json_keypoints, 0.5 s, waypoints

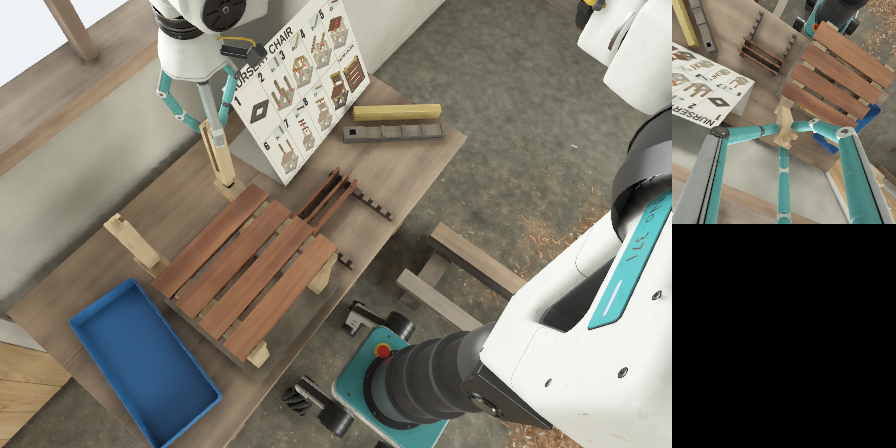R 543 -32 380, 0 2 -100, 0 100 2, 23, tips 0 -15 198, 17 10 199, -17 10 199. Base. Camera 176 205 966, 18 -36 -92, -79 -60 8
{"arm": {"points": [542.8, -34.8, 499.5, 542.8, -53.3, 379.0, 542.9, -10.3, 380.1], "thumb": [0.0, -15.1, 198.0], "index": [16.7, 9.6, 199.0], "middle": [-16.8, 9.7, 198.8]}, "base": [0.0, 0.0, 0.000]}

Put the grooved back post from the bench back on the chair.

{"arm": {"points": [541.9, -35.1, 485.2, 542.0, -46.0, 364.9, 542.0, -18.3, 365.6], "thumb": [0.0, -10.5, 196.7], "index": [-1.3, 5.5, 193.0], "middle": [1.1, 5.5, 192.8]}}
